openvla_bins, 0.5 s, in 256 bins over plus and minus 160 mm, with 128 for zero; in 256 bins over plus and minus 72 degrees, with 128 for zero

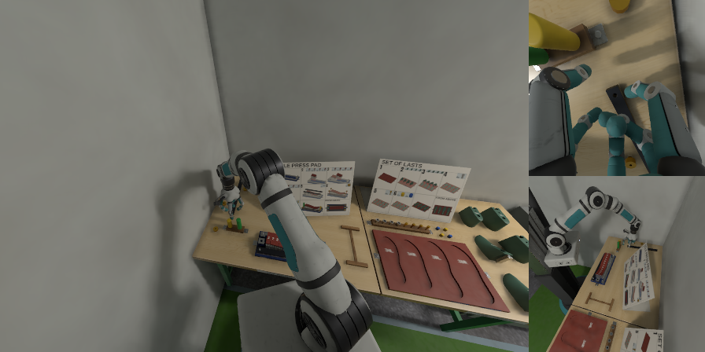R -177 174 976, 1 79 61, -9 -61 79, 56, tips 0 -70 146, 31 -10 147, -9 -13 117, 13 -18 90, -31 -10 147. Base. Camera 1634, 0 -72 -69

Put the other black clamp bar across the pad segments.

131 112 139 128 128 128 92 128 128 128 128 128 128 128 128 128 128 128 128 128 128 128 128 128 128
